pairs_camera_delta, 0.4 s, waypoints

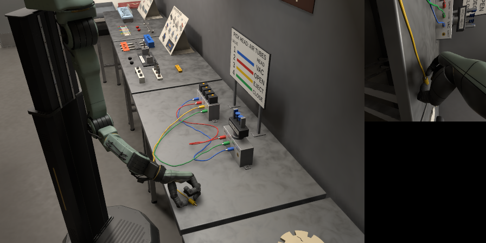R 39 313 1339, 49 87 -9, 77 -38 51, 15, tips 22 32 129, 23 80 131, 8 52 90, -14 48 79. Base. Camera 1862, -4 -85 -53

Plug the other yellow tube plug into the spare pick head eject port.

position x=+0 y=+3 z=+2 grip=-3 thumb thumb_x=+0 thumb_y=+3 thumb_z=+1 index index_x=+0 index_y=-3 index_z=+0 middle middle_x=+0 middle_y=+0 middle_z=+0 ring ring_x=+0 ring_y=+1 ring_z=-1 | base forward=-1 left=+0 turn_left=+0.0
